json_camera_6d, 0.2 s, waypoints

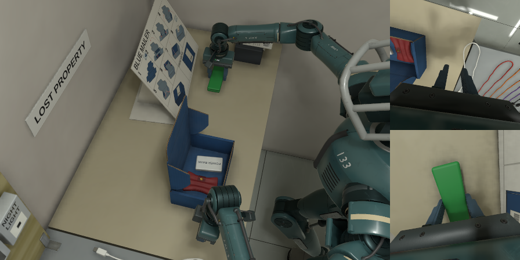R 88 -212 1574, 0 59 80, -97 -19 14, 49. L 22 267 1062, -20 54 82, -25 78 -58, 30. Base. Camera 1150, 0 -60 -80
{"right": {"position": [0.088, -0.212, 1.574], "rotation": [-0.236, 0.782, -0.576, -0.972, -0.189, 0.142], "gripper": 0.049}, "left": {"position": [0.022, 0.267, 1.062], "rotation": [0.946, 0.323, 0.023, -0.251, 0.778, -0.577], "gripper": 0.030}, "base": [0.000, 0.000, 0.000]}

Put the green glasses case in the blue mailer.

{"right": {"position": [0.088, -0.225, 1.558], "rotation": [-0.236, 0.782, -0.577, -0.972, -0.189, 0.141], "gripper": 0.045}, "left": {"position": [0.022, 0.267, 1.062], "rotation": [0.946, 0.323, 0.023, -0.251, 0.778, -0.576], "gripper": 0.030}, "base": [0.000, 0.000, 0.000]}
